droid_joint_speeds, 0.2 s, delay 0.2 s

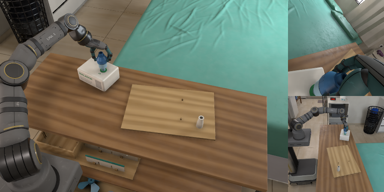R joints -38 65 -70 55 25 72 66, 624 -6 143, 1 0 -100, 30 -95 0, 40, tips 12 13 104, 20 65 105, 5 66 105. Torso joints 514. Base. Camera -204 -451 882, 65 20 -73, 28 -96 -1

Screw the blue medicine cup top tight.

[0.02, 0.02, -0.01, -0.05, 0.00, 0.05, 0.06, 0.54, -0.012, -0.034, 0.004, 0.000, 0.013, -0.001, 0.000, 0.015, 0.004, 0.000, 0.000, 0.000, 0.00]
